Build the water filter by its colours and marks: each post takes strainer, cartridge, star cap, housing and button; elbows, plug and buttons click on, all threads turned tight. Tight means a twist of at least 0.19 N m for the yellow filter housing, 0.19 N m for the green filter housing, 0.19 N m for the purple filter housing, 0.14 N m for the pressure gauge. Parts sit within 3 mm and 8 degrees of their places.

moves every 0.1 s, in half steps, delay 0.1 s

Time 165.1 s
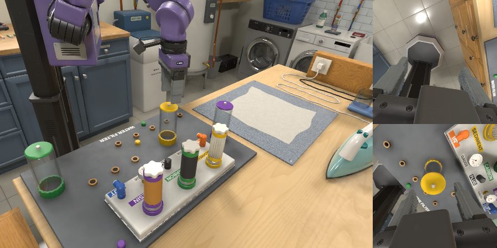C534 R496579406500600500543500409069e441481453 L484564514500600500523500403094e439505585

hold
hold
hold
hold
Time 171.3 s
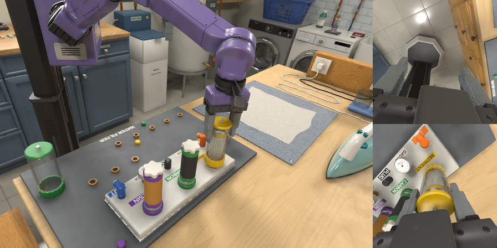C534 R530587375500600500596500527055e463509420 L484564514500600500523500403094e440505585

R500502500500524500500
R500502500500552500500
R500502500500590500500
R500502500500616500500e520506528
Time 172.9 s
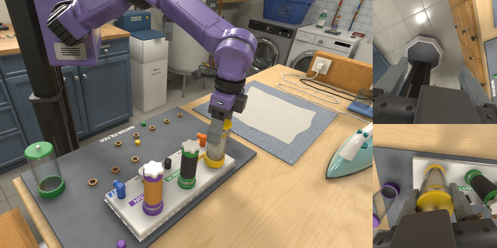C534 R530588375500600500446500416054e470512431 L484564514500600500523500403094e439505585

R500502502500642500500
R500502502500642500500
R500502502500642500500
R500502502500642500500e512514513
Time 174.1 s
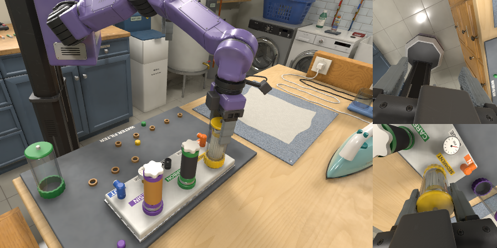C534 R530588375500600500475500597054e474517436 L484564514500600500523500403094e440505585

hold
hold
hold
R500500500
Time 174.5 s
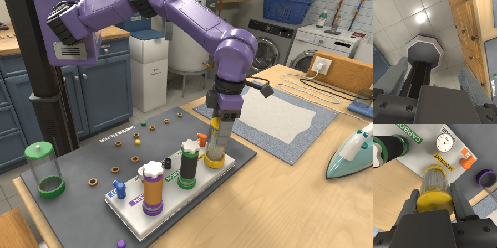C534 R530588375500600500488500599054e474517436 L484564514500600500523500403094e440505585

hold
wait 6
R500500500500500500512
hold
hold
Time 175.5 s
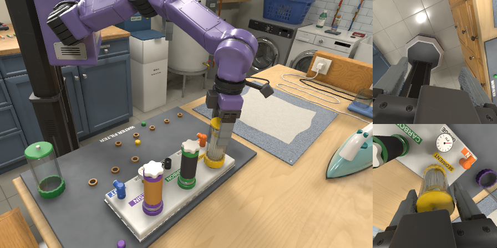C534 R530588375500600500488500599066e474517436 L484564514500600500523500403094e440505585

R500500500500484500500
R500500502500458500500
R500500502500424500500
R500500502500392500500
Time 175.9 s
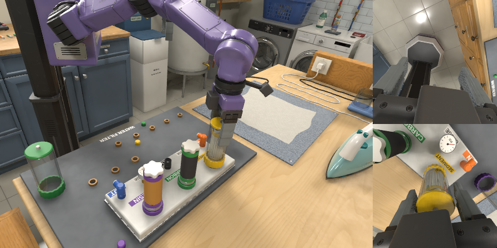C534 R530588375500600500475500597066e474517436 L484564514500600500523500403094e440505585

R500498500500370500500e495494495
R500498500500358500500
R500500500500354500500
R500500500500354500500
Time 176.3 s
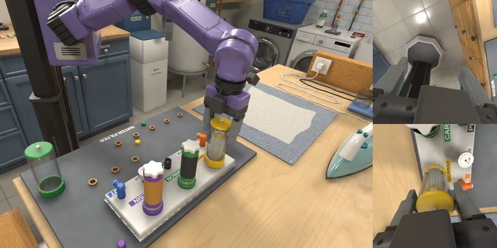C534 R530588376500600500417500556066e473516435 L484564514500600500523500403094e440505585

R500500500502354500500e493492489
R500500500500354500500
R500498500500352500500
R500498502500352500500
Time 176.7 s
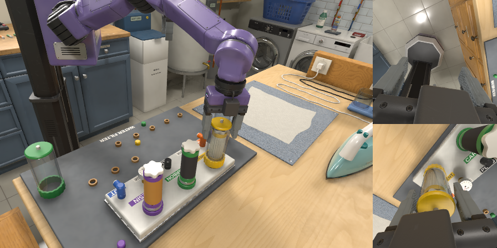C534 R530588375500600500403500475066e472514433 L484564514500600500523500403094e440505585

R498500502500352500500e492490485
R498500500500354500500
R500500500500354500500
R500500500500354500500
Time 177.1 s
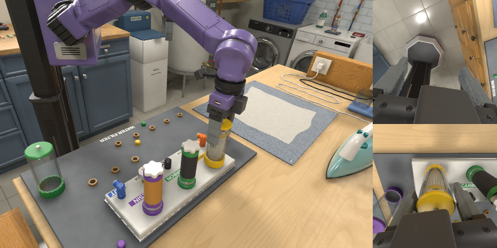C534 R530588376500600500454500411066e470512431 L484564514500600500523500403094e440505585

R500498500500354500500e490492483
R500498500500354500500
R500498500500354500500
R500500500500354500500
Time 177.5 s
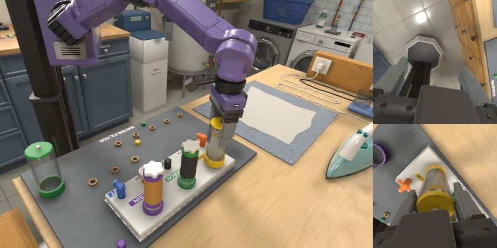C534 R530588375500600500536500407066e468511428 L484564514500600500523500403094e440505585

R500500500500352500500
R500500500500354500500e485494478
R500500502500368500500
R500500502500390500500
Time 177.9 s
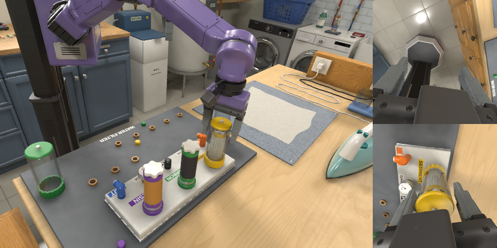C534 R530588375500600500593500464066e466510424 L484564514500600500523500403094e440505585

R500500502500426500500
R500498500500460500483
R500498500
hold
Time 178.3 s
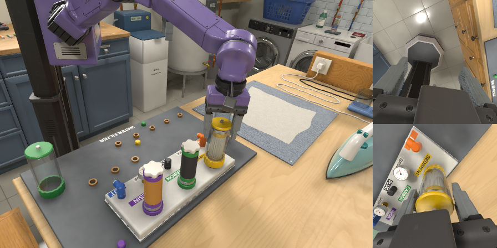C534 R530588375499600500600501505055e464509421 L484564514500600500523500403094e440505585

hold
hold
R502498500500516498492
R502500500500542498500
R502500500500578498500
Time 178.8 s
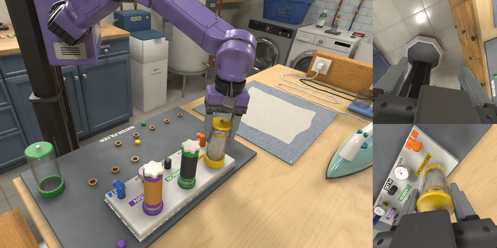C534 R530588375499600500600501502055e464509421 L484564514500600500523500403094e440505585

R502500500500610498500
R502500500500632498500e518506528
R502500500500642500500
R502500500498646500500
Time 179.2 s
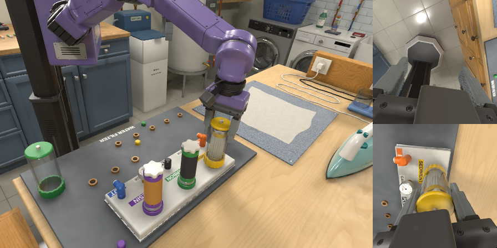C534 R530588376500600500583501444055e466510424 L484564514500600500523500403094e440505585

R502500500498646500500
R502500500498646500500
R500500500498646500500e515510524
R500500500498646500500
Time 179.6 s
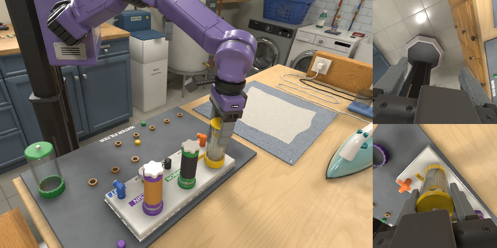C534 R530588376500600501514501401055e468511427 L484564514500600500523500403094e440505585

R500500500498648500500
R500500500498648500500
R500500500500648500500e515512520
R500500502500646502500
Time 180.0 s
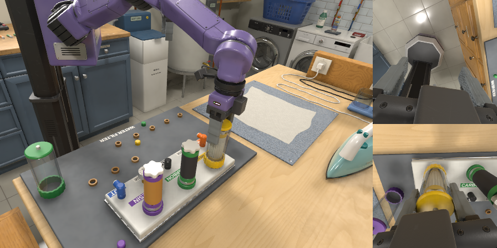C534 R530589375500600500435501424055e470512431 L484564514500600500523500403094e440505585

R500500502500646502500
R500500502500646502500
R500500502500646502500
R500500502500646502500e510514513
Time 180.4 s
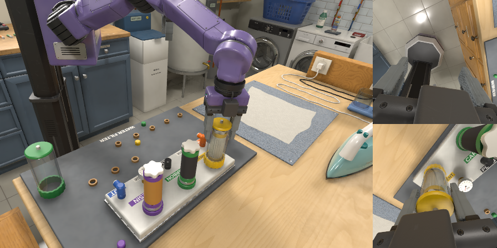C534 R530589375501600500400501498055e472514433 L484564514500600500523500403094e440505585

R500500502500646502500
R500500502500648502500
R500500502500648502500
R500500502500632500500e507510509
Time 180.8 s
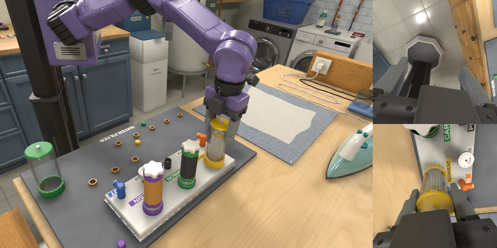C534 R530589375500600500432500573055e474516435 L484564514500600500523500403094e440505585

R500500502500608500500
R500500502500574500500
R500500502502542500500
hold
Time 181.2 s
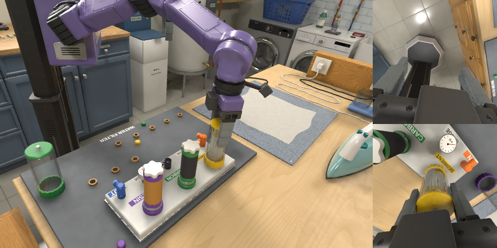C534 R530589375500600500484500599055e474517437 L484564514500600500523500403094e440505585

hold
hold
hold
R502498502502500500511
hold
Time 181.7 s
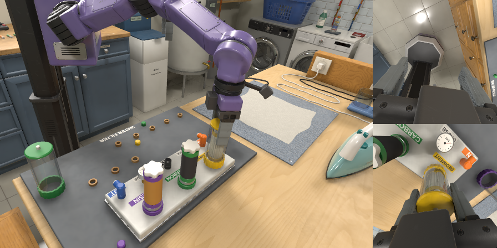C534 R530589375500600500488500599055e474517437 L484564514500600500523500403094e440505585

hold
R498500500
R498500500500494500500
R498500500500472500500
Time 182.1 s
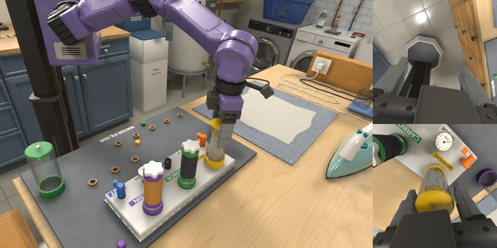C534 R530589376500600500488500599066e474517436 L484564514500600500523500403094e440505585

R500500500500442500500
R500500500500406500500e498498496
R500500500500378500500
R500500500500362500500
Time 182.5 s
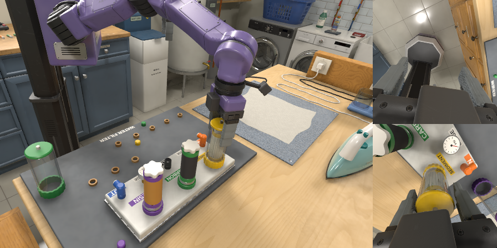C534 R530589376500600500462500593066e474517436 L484564514500600500523500403094e440505585

R500500500500356500500
R500500500500354500500e495494493
R498500500500354500500
R500498500500354500500
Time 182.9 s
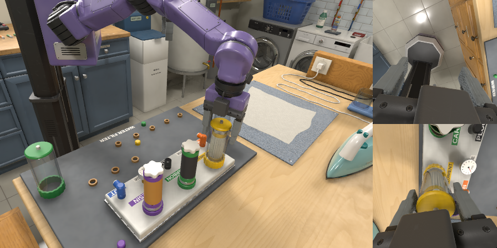C534 R530589376500600500407500537066e473516434 L484564514500600500523500403094e440505585

R500500500500354500500
R500500500500352500500e493492489
R498500500500352500500
R498500500500354500500
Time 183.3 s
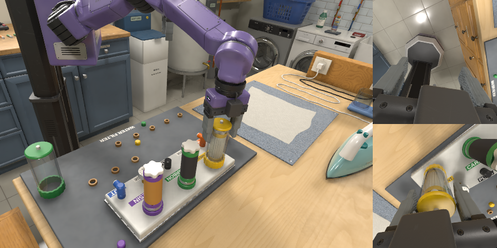C534 R530589376500600500410500455066e472514432 L484564514500600500523500403094e440505585

R500500502500354500500
R500498502500354500500e490490485
R500498500500352500500
R500498500500354500500
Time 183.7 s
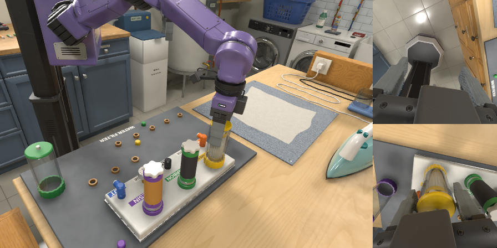C534 R530589376500600500474500404066e470512430 L484564514500600500523500403094e440505585

R500500500500354500500
R500500500500354500500e488492481
R500500500500352500500
R498498500500352500500
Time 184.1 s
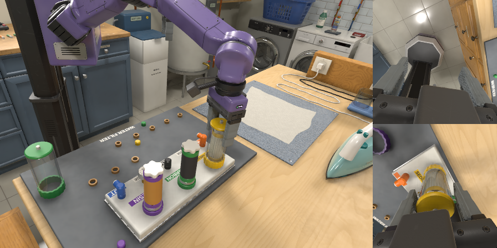C534 R530589376500600500554500416066e468511426 L484564514500600500523500403094e440505585

R500498500500358500500
R500498500500380500500
R500500500500408500500
R500500500500444500500
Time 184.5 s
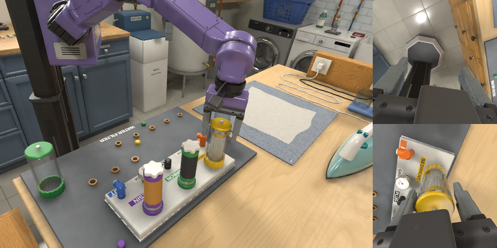C534 R530589375500600500598500481066e465510422 L484564514500600500523500403094e440505585

R500500502500472500483
hold
hold
hold
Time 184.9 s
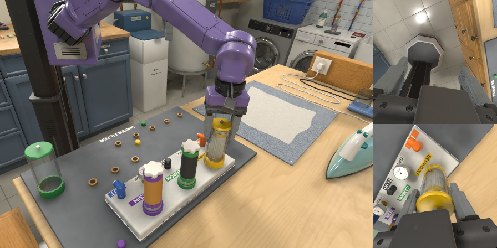C534 R530589375499600500600501506055e464509421 L484564514500600500523500403094e440505585

R502500502500508498500
R500500500500530498492e505500511
R500500500500558498500
R502500502500594498500
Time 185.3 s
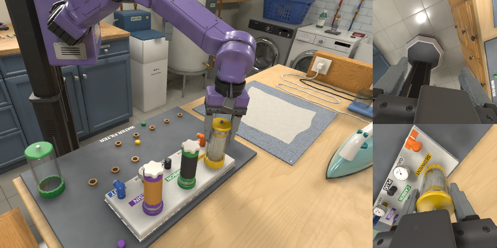C534 R530589375499600500600501502055e464509421 L484564514500600500523500403094e440505585

R502500502500622498500
R502500502500638498500
R502500502500644498500
R502500502500646500500e517510526
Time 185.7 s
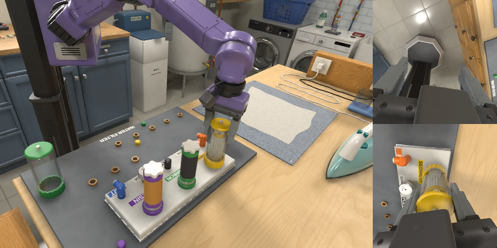C534 R530589375499600500583501444055e466510425 L484564514500600500523500403094e440505585

R502500500500646500500
R502500500498646500500
R502500500498646500500
R502500500498646500500
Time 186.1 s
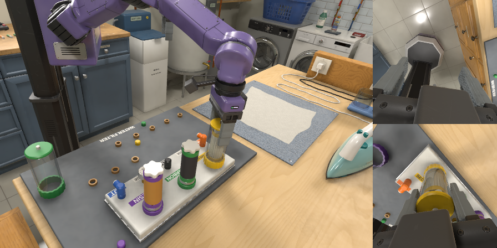C534 R530589375500600501514501401055e469512428 L484564514500600500523500403094e440505585

R500500500498646500500e515512522
R500500500498646500500
R500500500498648500500
R500500500498648500500
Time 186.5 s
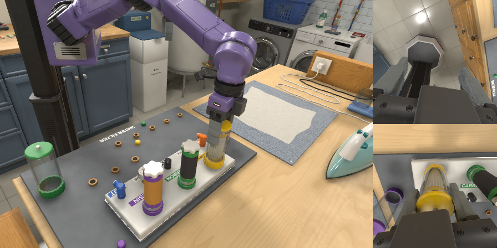C534 R530589375500600501436501424055e471513431 L484564514500600500523500403094e440505585

R500500502498648502500
R500500500500646502500e510514513
R500500502500646502500
R500500502500646502500
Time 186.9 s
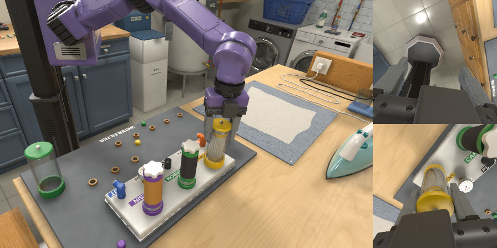C534 R530589375501600500400501498055e472515434 L484564514500600500523500403094e440505585

R500500502500646502500
R500500502500648502500e509514509
R500500502500642502500
R500500502500622502500
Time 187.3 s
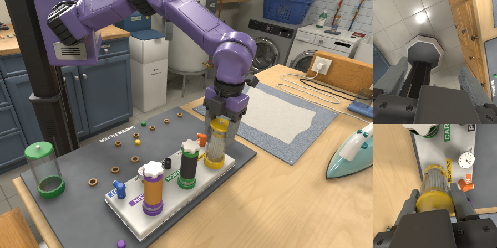C534 R530589375500600500432500573055e474516436 L484564514500600500523500403094e440505585

R500500502500594502500
R500500502500556500500
hold
hold
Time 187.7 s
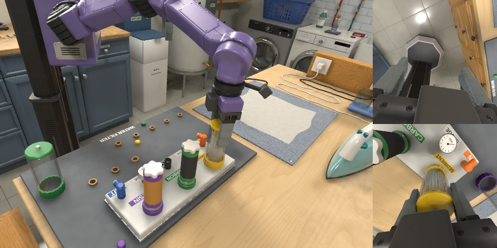C534 R530589375500600499484501599055e474517437 L484564514500600500523500403094e440505585

hold
hold
R500500502502500500511
hold
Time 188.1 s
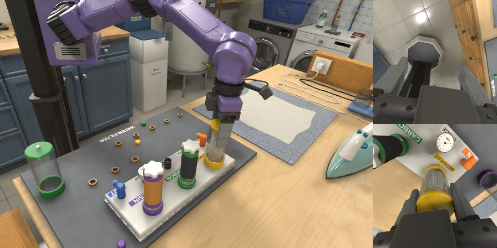C534 R530590375500600499488501599055e474517437 L484564514500600500523500403094e440505585

hold
hold
R500500498500494500500
R500500500500472500500
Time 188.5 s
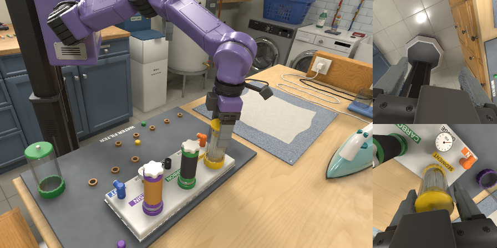C534 R530590376500600500488500599066e474517436 L484564514500600500523500403094e440505585

R500500500500442500500e502504500
R500500500500406500500
R500500500500378500500
R500500500500362500500
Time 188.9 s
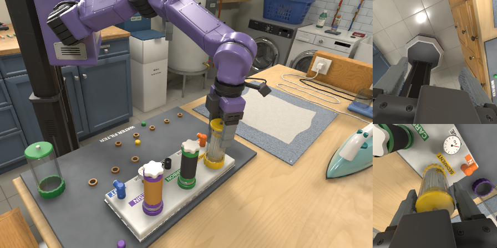C534 R530590376500600500462500592066e474518436 L484564514500600500523500403094e440505585

R498498500500356500500e495492493
R498498500500354500500
R498500500500354500500
R500500500500354500500
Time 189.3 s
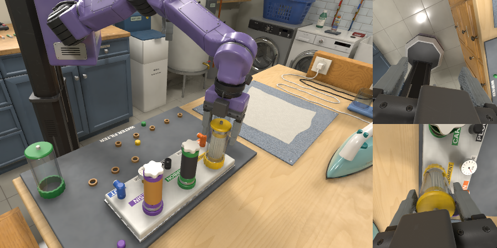C534 R530590375500600500407500537066e473516435 L484564514500600500523500403094e440505585

R500498500500354500500e491490491
R500498502500352500500
R500500500500352500500
R500500502500354500500
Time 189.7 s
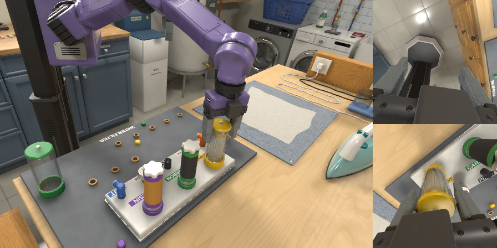C534 R530590375500600500411500455066e472514433 L484564514500600500523500403094e440505585

R500500500500354500500e490490487
R500498500500354500500
R498500500500354500500
R500500500500354500500
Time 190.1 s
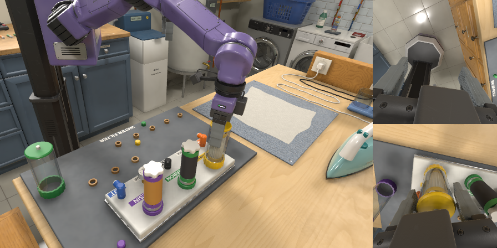C534 R530590376500600500474500403066e470513430 L484564514500600500523500403094e440505585

R500500502500354500500e488492483
R500500500500352500500
R500498500500352500500
R500498500500352500500
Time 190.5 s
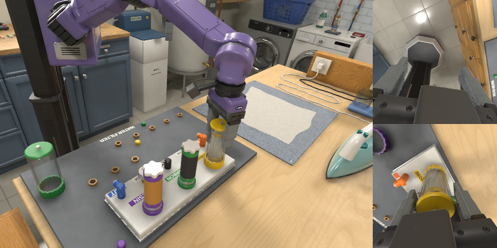C534 R530590376500600500554500416066e468511427 L484564514500600500523500403094e440505585

R500498500500360500500e485492480
R500498500500380500500
R500500500500408500500
R500500502500444500500
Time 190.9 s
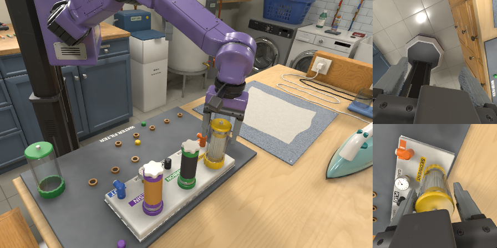C534 R530590375500600500598500481066e466510423 L484564514500600500523500403094e440505585

R500500502500472500483
hold
hold
hold
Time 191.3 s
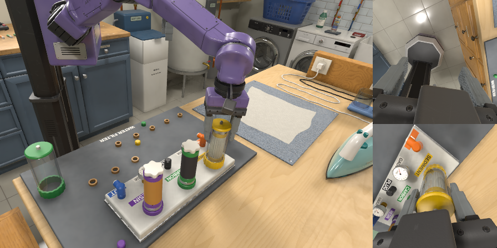C534 R530590376499600500600501506055e465510422 L484564514500600500523500403094e440505585

R502500500500506498493
R502500500500530498500
R502500500500558498500
R502500500500594498500
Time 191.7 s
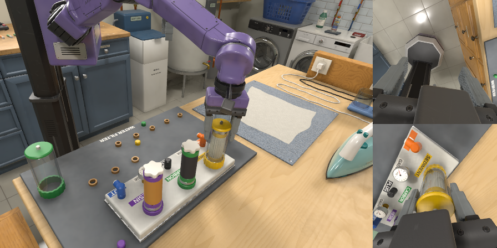C534 R530590376499600500600501498055e465510422 L484564514500600500523500403094e440505585

R502500500500622498500e515506524
R502500500500638498500
R502500500500644500500
R500500500498646500500
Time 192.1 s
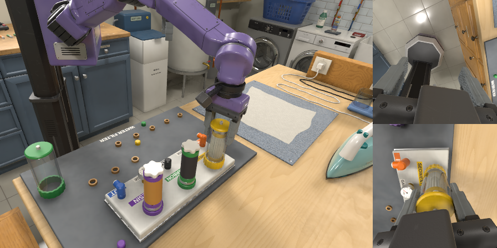C534 R530590376500600500577501436055e467511425 L484564514500600500523500403094e440505585

R500500500498646500500
R500500500498646500500e517510526
R500500500498646500500
R500500500498648500500
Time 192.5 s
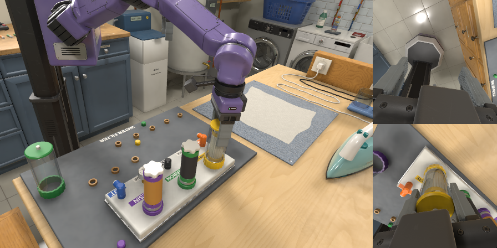C534 R530590375500600501504501400055e469512428 L484564514500600500523500403094e440505585

R500500502498648500500
R500500502498648500500e514512518
R500500502500646502500
R500500502500646502500
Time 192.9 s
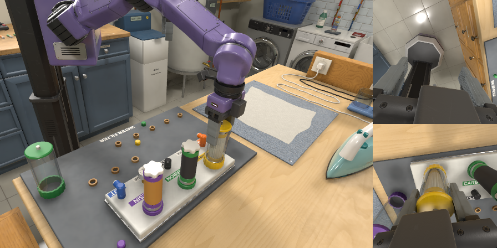C534 R530590375500600500427501431055e471513432 L484564514500600500523500403094e440505585

R500500502500646502500e510514515
R500500502500646502500
R500500502500646502500
R500500502500646502500
